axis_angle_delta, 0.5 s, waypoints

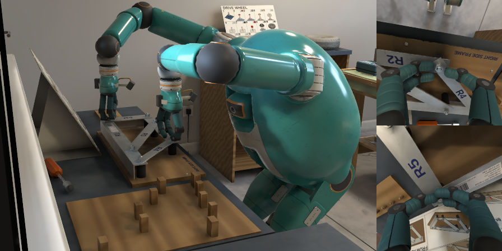R 508 -202 57, 0 0 -100, 47 88 0, 0, tips 0 -10 129, 12 0 127, -12 13 131. L 390 44 55, 0 0 -100, -10 100 0, 17, tips 0 17 130, 12 -17 131, -12 -16 131. Base. Camera 830 1262 504, -36 -88 -30, -93 37 1

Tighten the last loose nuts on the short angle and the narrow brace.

right position: 0.6 0.3 -0.1; rotation: 0.00 -0.01 -1.00 61.6; gripper: 0.0; thumb: 0.0 1.0 -0.6; index: 0.0 -0.1 -0.1; middle: 0.0 -1.1 -0.5
left position: 0.0 0.0 0.0; gripper: 1.7; thumb: 0.0 0.0 0.0; index: 0.0 0.0 0.0; middle: 0.0 0.0 -0.1
base: 0.0 0.0 0.0
